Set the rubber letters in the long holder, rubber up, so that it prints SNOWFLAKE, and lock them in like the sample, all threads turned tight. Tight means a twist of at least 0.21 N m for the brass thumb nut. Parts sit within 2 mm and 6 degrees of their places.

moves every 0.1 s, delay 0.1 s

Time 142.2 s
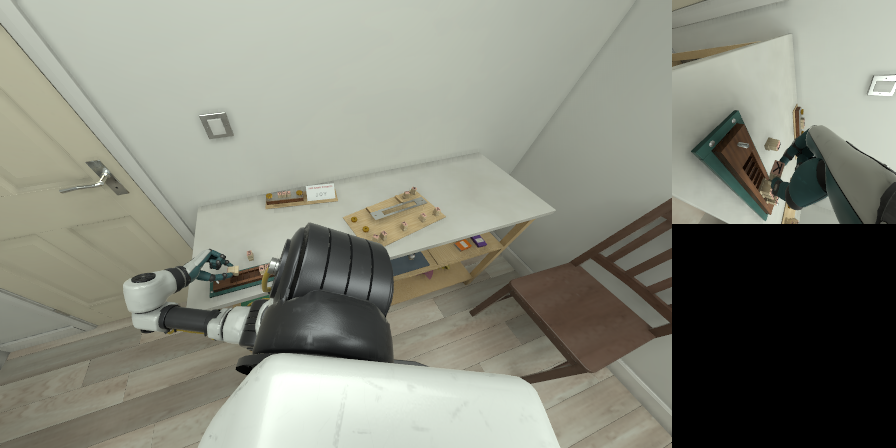C550 R419661335566572519472500596008t515530623i516563624m507544564r490543557l478541552e471628283 E415549

R509495502490499538500t501510497i502490497l500501499
R510495502489499539500r500500499
R510497502489499539500t501512497i502488496m500501499
R511498502488499539500
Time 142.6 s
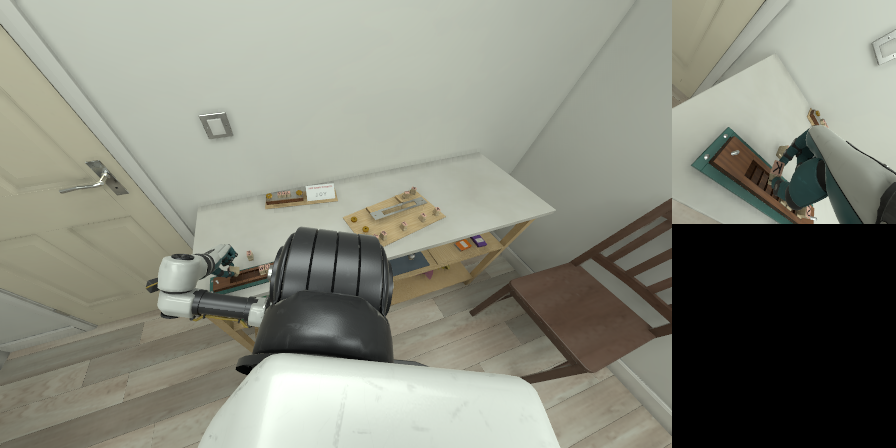C550 R421661336516599506470499595008t515530623i516563624m507545563r490543556l478542551e501632296 E415549

R511499502488499538500
R510500501488499538500
R509500500489499532500
R508501500491499524500
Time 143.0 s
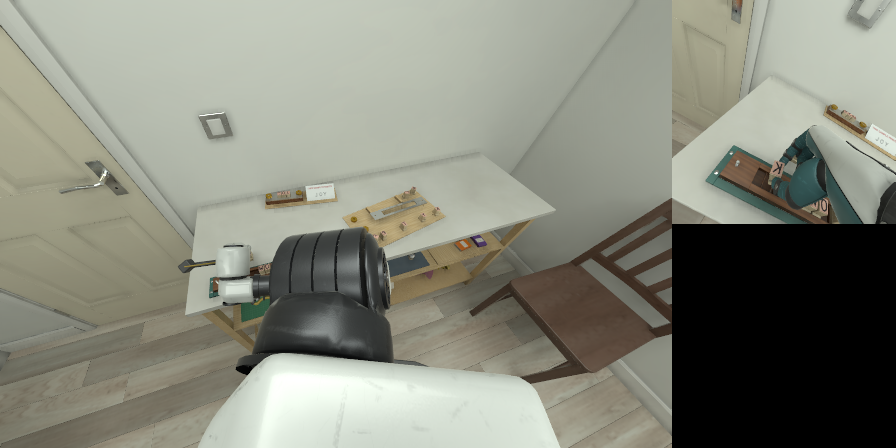C550 R422661336472596492470499595008t515531624i516562624m507545562r490543556l478542551e524623310 E415549

R504499500495500514500
hold
R499499499500500502500t501508498i501493498
Rt501504499i500496499m500500501
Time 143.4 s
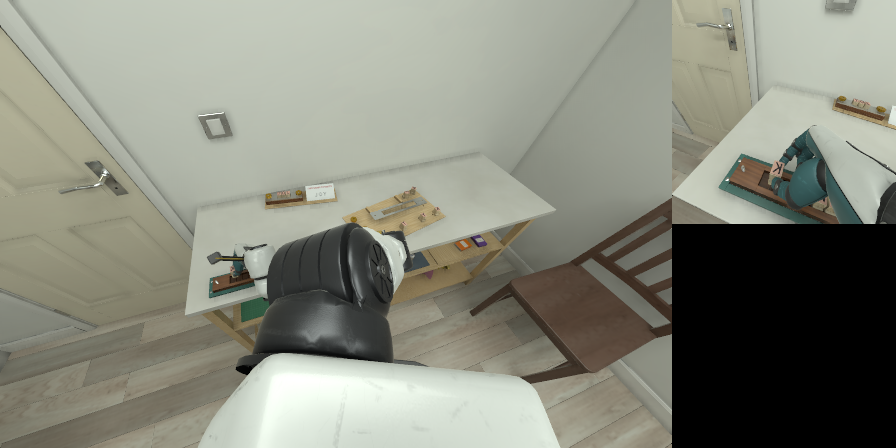C550 R424661336451586484469500595008t515531624i516562624m507545562r490543556l478542551e535612319 E415549

Rm500499502r500500501l501499501
R499499500
Rr500499501l501499501
hold
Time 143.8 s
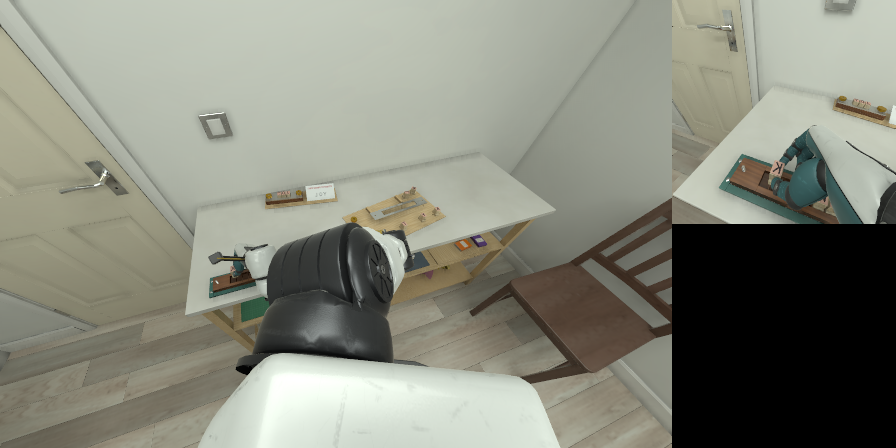C550 R424661336451586484469500595008t515530624i515563625m507544564r490542557l479541552e536612319 E415549

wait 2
R498506499502500497500
R497512499504499495500
R497515499504499495500
R499512499
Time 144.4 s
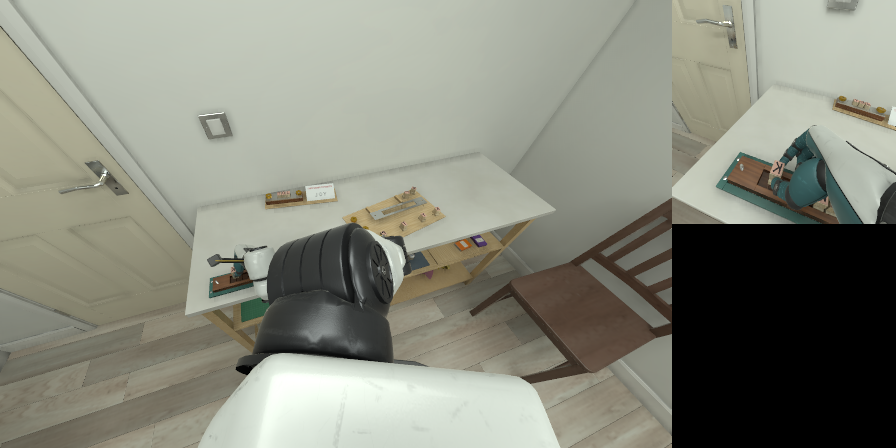C550 R423664336454587486469499595008t515530624i515563625m507544564r490542557l479541552e534616316 E415549

R500508499
hold
R499499499
hold
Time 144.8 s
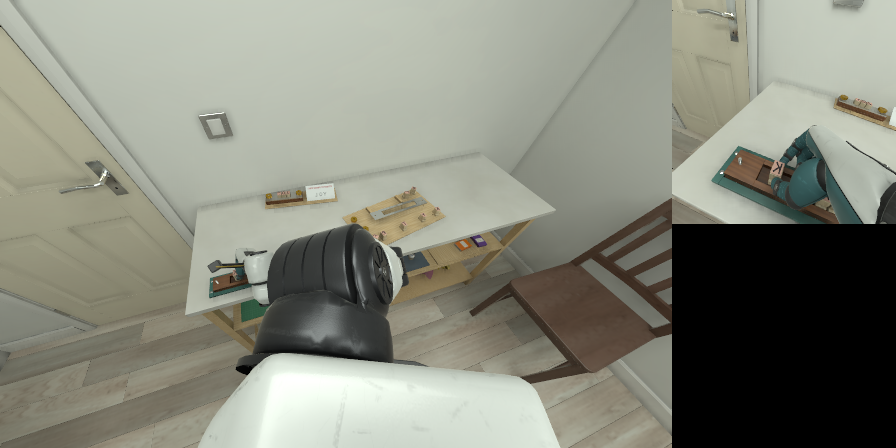C550 R424668336456589487468497595008t515530624i515563625m507544564r490542557l479541552e533618312 E415549

hold
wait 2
R497498499t500504499m500500501r500500501l500500501
hold
hold
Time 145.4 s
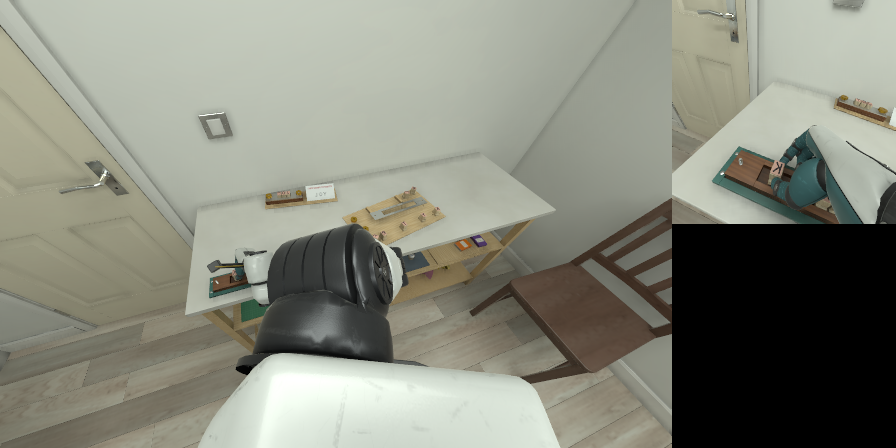C550 R423667336456589487468497595009t515530624i515563625m507544565r490542558l478541552e533619312 E415549

hold
R499499500
hold
hold
hold
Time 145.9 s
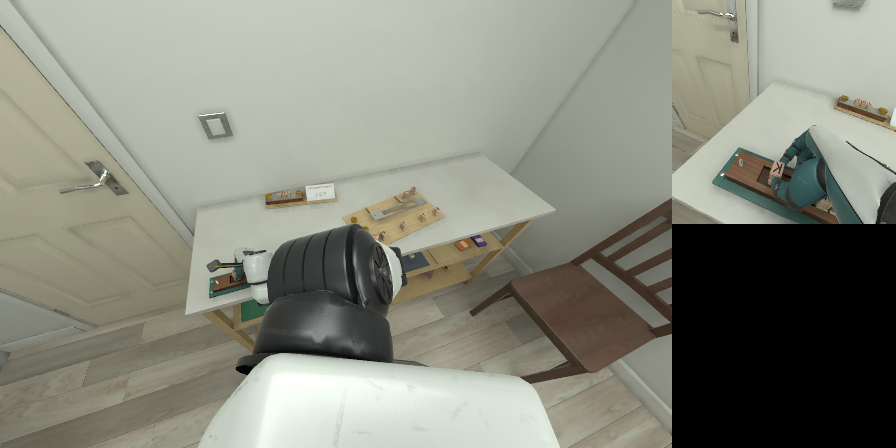C550 R423667336456589487468497595009t515530624i515563625m507544565r490542558l478541553e533619312 E415549

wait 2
R500499498
R500500498500501501500
R500502498
R500503499
R500504499
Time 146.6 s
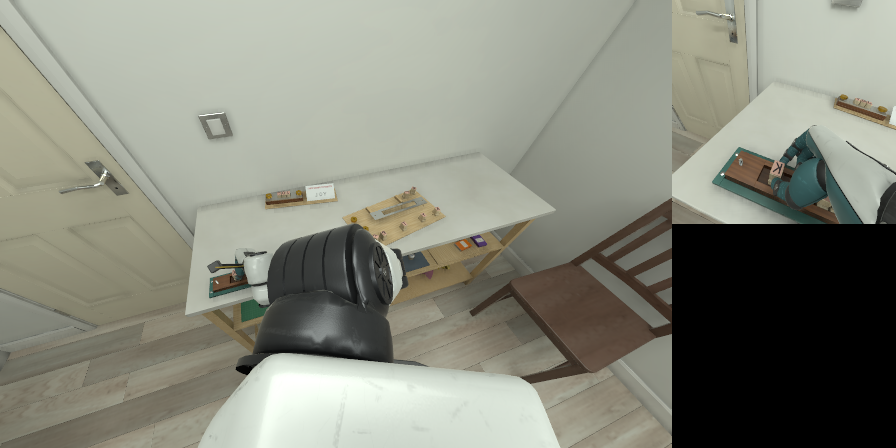C550 R423668336455588488469497595009t515530624i515563625m507544565r490542558l478541553e533619311 E415549

R499504499
R499504499
R499504499
R499504499
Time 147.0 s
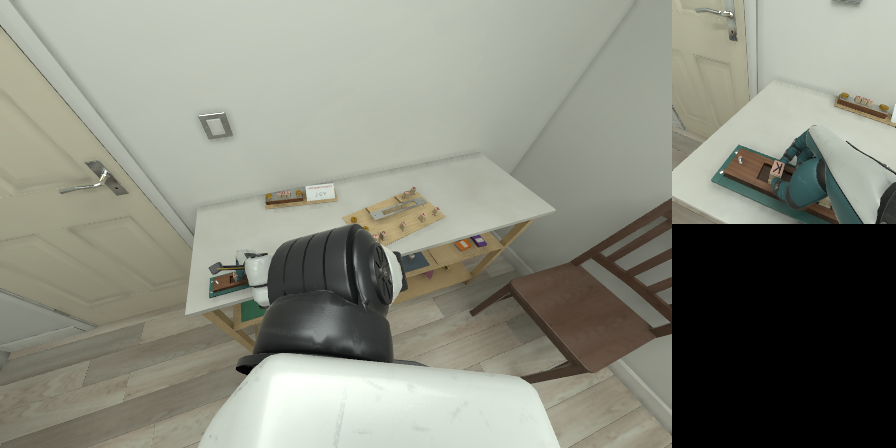C550 R423670336455588488469497595009t515530624i515563625m507544565r490542558l478541553e533620310 E415549

R499504499t499504499
hold
R500501499
hold
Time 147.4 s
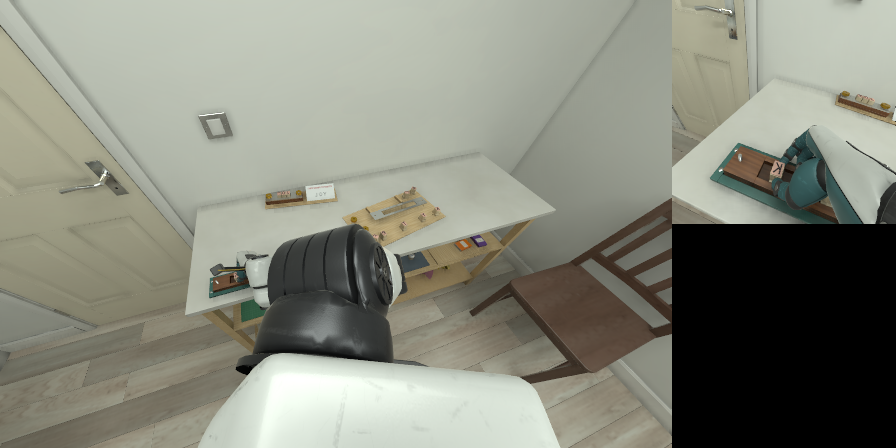C550 R423671336455588488469497595009t514530624i515563625m507544565r490542558l478541553e533621309 E415549

hold
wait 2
R499498499
Rt500501500i500498500
Rt500499500i500501500
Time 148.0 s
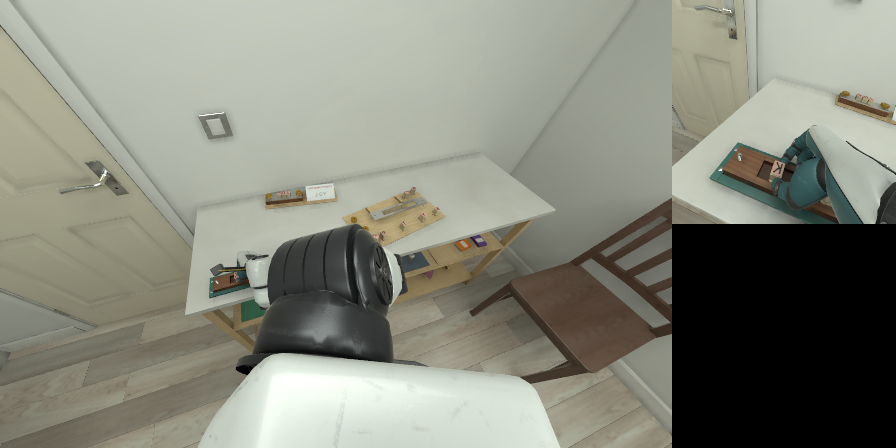C550 R423671336455588488469497595009t514530624i515563625m507544565r490542558l478541553e533621309 E415549

R499496499t500497500i500503500
R499486500t500495500i500505500
R499475502500500498500t501492500i500508500m500499503r500500502l500500502
R498466514503500491500m500500506l500500503
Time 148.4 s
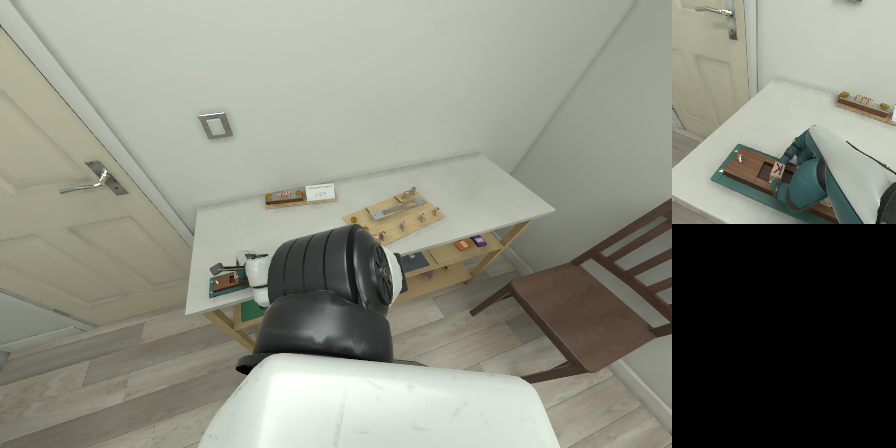C550 R423670336455588488469497595013t514527624i515566625m507544565r490542558l478541553e533620310 E415549

R496465528505500482500t501495500i500505500m499500506l500500503
R494477541507500474500m499500505r500500502
R494493546508500470500m500500503l500500502
R496509539507501474500m500500502r500500502
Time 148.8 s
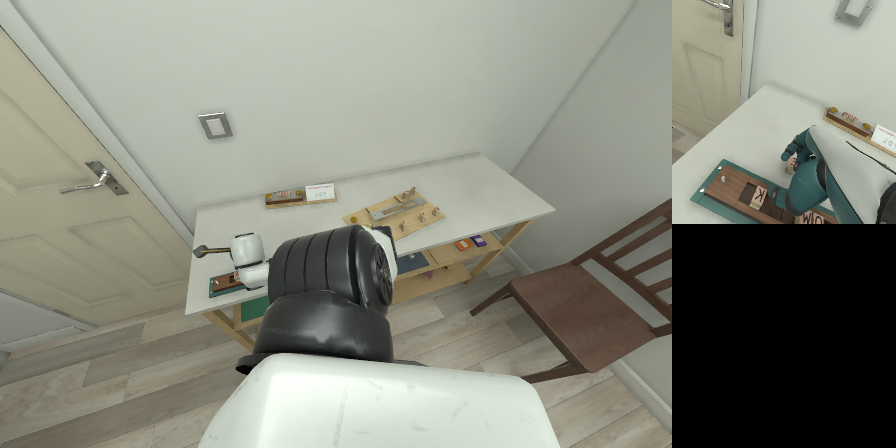C550 R423659346473596493469498595024t515520624i515574625m506544572r490542561l478541556e525612325 E415549

R497516526505501482500r500500502
R499517512503501490500m500500501r500500502l500500501
R500513504
R501507500r500499501l501499501
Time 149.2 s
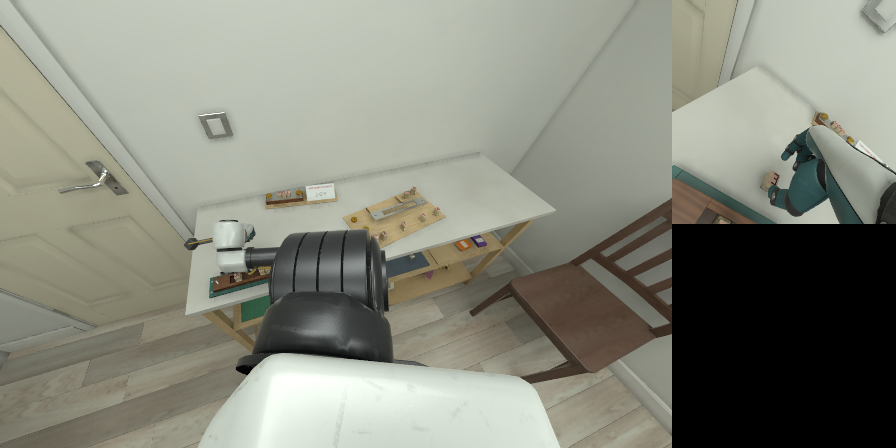C550 R423664358499600499469500595024t515519624i515574625m506544574r490542563l478541558e512618321 E415549

R500502499r500499501
Rr500499501
Rr500499501l500499501
Rr500499501
hold
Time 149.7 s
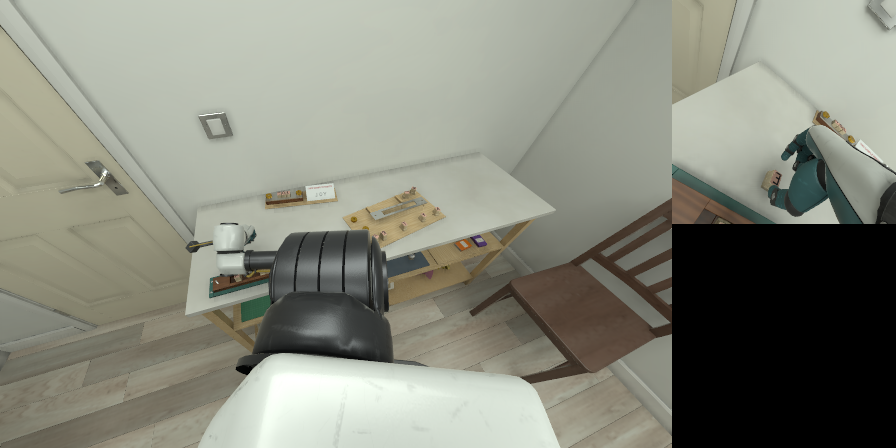C550 R423666358500600500469500595024t515519624i515574625m506544574r490540566l478539560e511620320 E415549

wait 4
R504506500t500501500
R507514500t500506500i500495500m500500499r500500499l501500499
R507518500499501499500t500501500i500499500m499500500r500500501l501500500
R503515499t500506499i500494499m500500499r500500499l500500499
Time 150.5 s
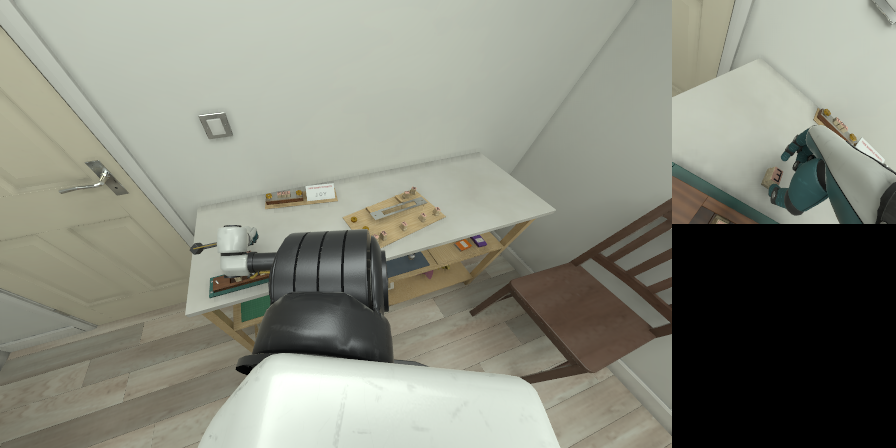C550 R425670358500600500469500595020t515522624i515572625m506544574r490540565l479539559e513620319 E415549

R500508499500500500500t500501500i500499500m500500501r500500501l500500501
Rt500506499i500494499m500500499r500500499l500500499
Rt500500501i500500501m500500501r500500501l501500500
R500499499t500505500i500495500m500500499r500500498l500501499
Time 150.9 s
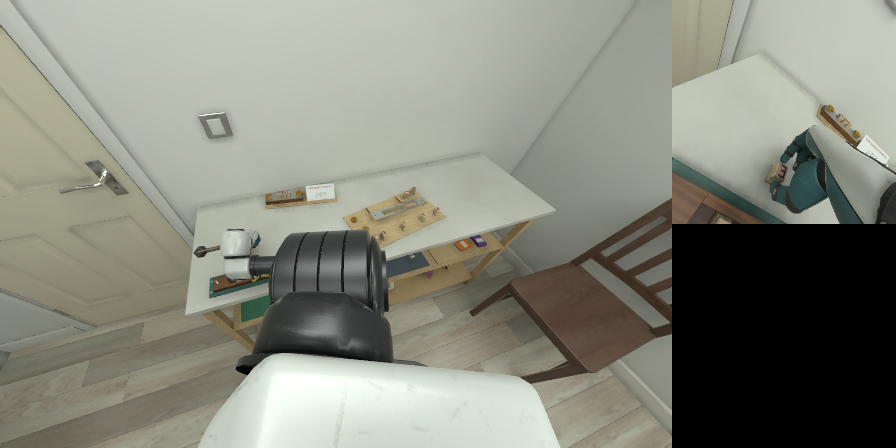C550 R425673358500600500470500595014t515526623i515568624m506543573r490540565l479539559e513621317 E415549

Rt500496501i500503501m500500501r500500501l500500501
hold
Rt500503500i500497500
Rt500505500i500496500
Ri500495500
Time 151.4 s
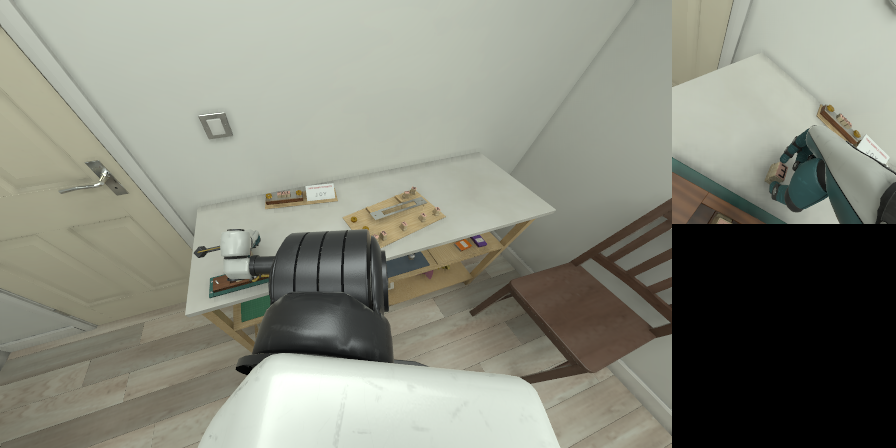C550 R425673358500600500470500595014t515526624i516567625m506543574r490540566l479539560e513621317 E415549

Rt500504500i500496500
Rt500504500i500495500
Rt500499500i500499500
Rt500503499i500496499m500500499r500500499l500500499
Rt501508497i501492497m500500497r500500497l500500498
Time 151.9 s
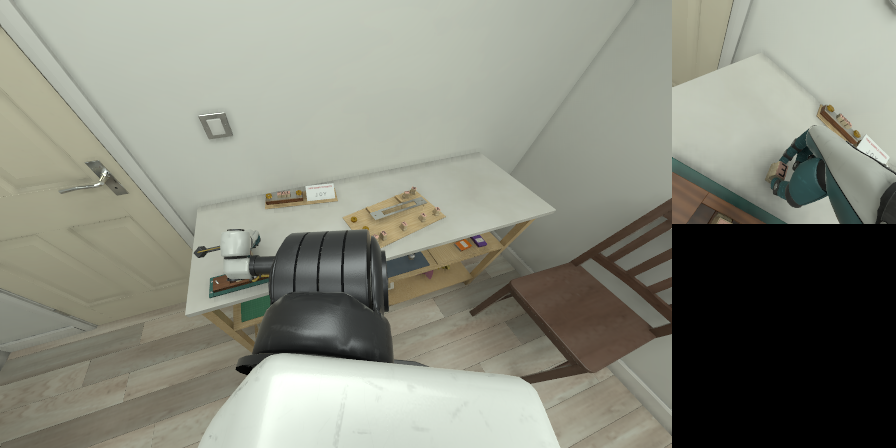C550 R425673358500600500470500595009t515529625i516564626m506543574r490540566l479539560e513621317 E415549

R500497499t501512497i501489497l501500497
R500486499m500500497r500500497
R498473499m500500497r500500497l501501497
R492461496m500500497r500500497
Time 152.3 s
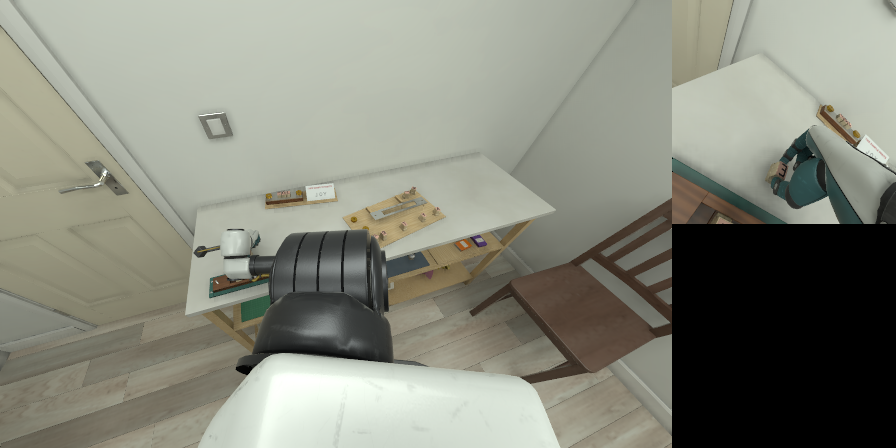C550 R426672358500600500470500595007t516531624i515563625m506544571r490540563l479539557e513621318 E415549

R486458489m500500497r500500497l500500498
R481469472m500500497r500500497l500500498
R480485457
R484499447500499500500t500510497m500500497r500501498l500501498
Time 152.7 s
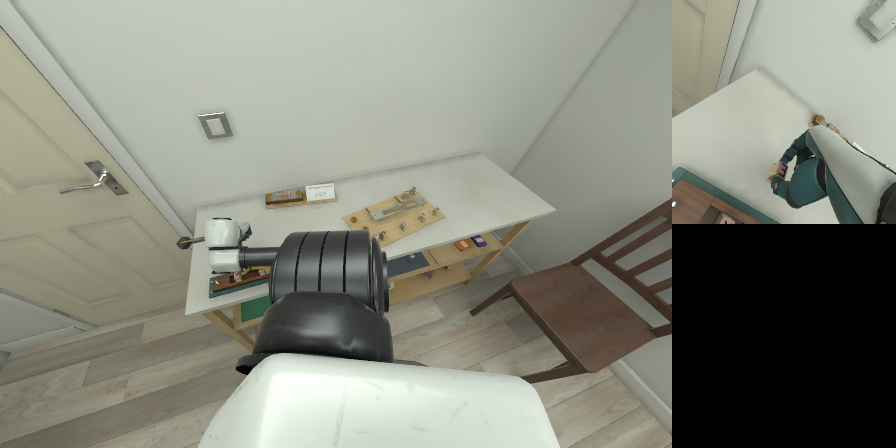C550 R420657351500600500470500595007t515531624i515563625m506544567r491540559l479540554e506623314 E415549

R490506449
R496514463
R498521479m500501498r499501499l500501499
R500521492
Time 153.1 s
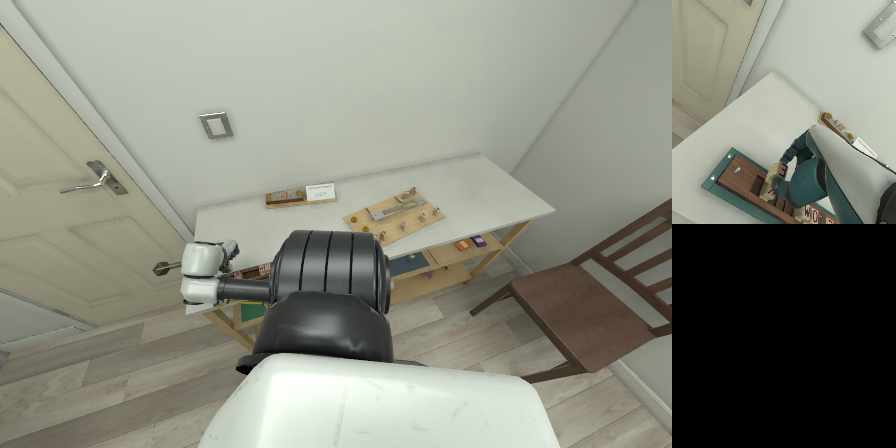C550 R417660336500600500469500595007t515531624i515563625m506544564r491541558l479540552e503631299 E415549

R500516498
R500508500r500501499l500501499
R500502499
hold
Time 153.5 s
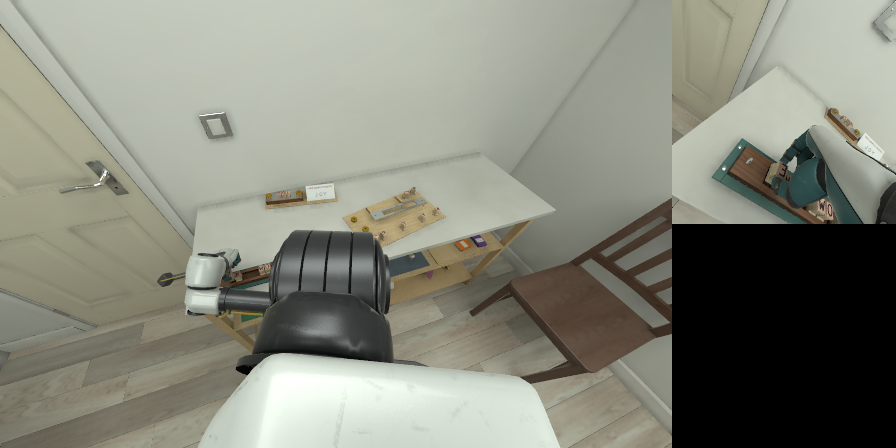C550 R417667334500600500469500595008t515531624i515563625m507545563r490542557l478542551e503632295 E415549

hold
hold
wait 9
R501499498
R501499497502501500500
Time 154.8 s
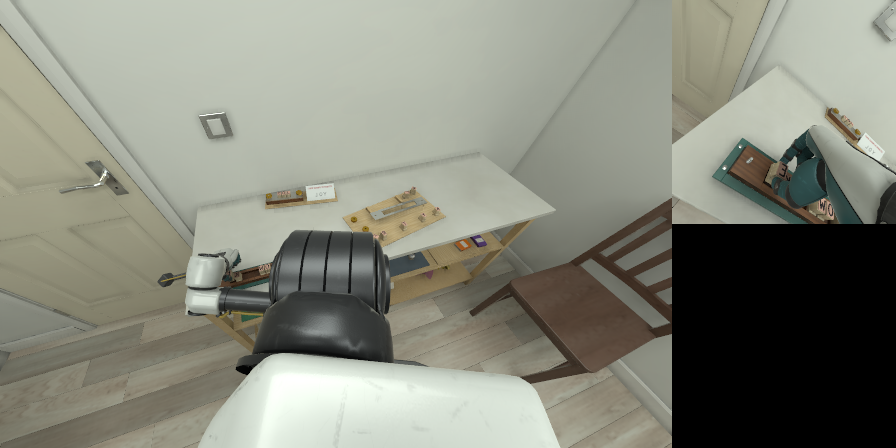C550 R417667334500600500469500595008t515531624i515563625m507545563r490542556l478542551e503632295 E415549

R501500497
R500502497502501500500
R500503499
R500504499
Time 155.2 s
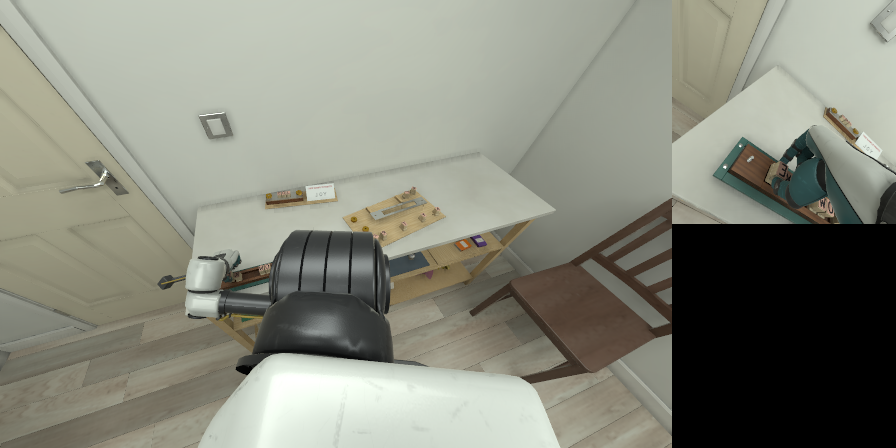C550 R417667334500600502470498595008t515531624i515563625m507545563r490542556l478542551e503633293 E415549

R500504499
R500504499
R500504499
R500504499
